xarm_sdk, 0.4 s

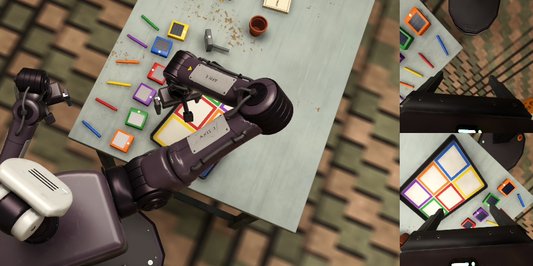R 323 -401 179, 0 0 -100, 0 100 0, 110. L 442 -39 143, 0 0 -100, 0 100 0, 110. Camera -97 -175 1561, 22 -18 -96, -34 -94 10
right.set_servo_cartesian([322.9, -400.8, 179.2, 179.8, -0.1, -180.0])
right.set_gripper_position(850)
left.set_servo_cartesian([441.7, -39.2, 142.6, 179.9, -0.1, -180.0])
left.set_gripper_position(850)

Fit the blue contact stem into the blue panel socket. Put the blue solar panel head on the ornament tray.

right.set_servo_cartesian([323.0, -401.3, 146.4, 179.9, -0.1, -180.0])
left.set_servo_cartesian([442.2, -39.8, 110.7, 180.0, -0.1, -180.0])
